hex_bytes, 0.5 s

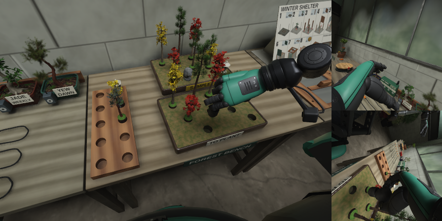R 156 344 314, -23 83 51, -91 -1 -40, 35, tips 15 16 124, 24 65 126, 6 66 125, -10 42 56, -22 42 51. L -553 123 27, 2 43 90, 90 40 -20, 96, tips 15 12 123, 21 -106 124, 4 -106 125, -13 -107 122, -28 -104 102. Base. Head -17 48. Camera 1382, 1 78 63, 100 -1 0

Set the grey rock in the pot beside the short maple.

9FF7D4A817EA7FE7E1C9B800800800800800800800800800800800800800800800800800800800800800000800800800800800800800800800800800800800800800800800800800800
